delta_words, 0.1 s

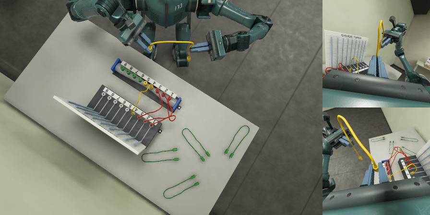R -47 740 333, 65 62 -44, -55 -2 -84, 13. L 124 758 337, -98 -7 -18, -18 -3 98, 3. Base. Camera 1187, 0 99 13, 100 0 0

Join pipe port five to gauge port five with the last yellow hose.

R left 1 up 38 away 4 tipright 1 close 13 L left 8 down 17 tipnear 1 cw 3 tipleft 3 close 3 B500500500
